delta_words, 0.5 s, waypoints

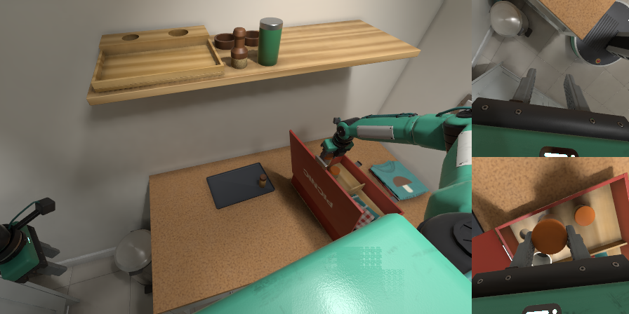R 410 733 655, -4 98 21, 98 0 19, 47. L -422 549 160, 9 99 8, 70 0 -72, 44. Base. Head -24 48. Camera 917, 0 75 67, 100 0 0

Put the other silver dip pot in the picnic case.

R right 70 down 45 near 70 ccw 12 close 10 L left 1 tipaway 0 B500500500 E500501
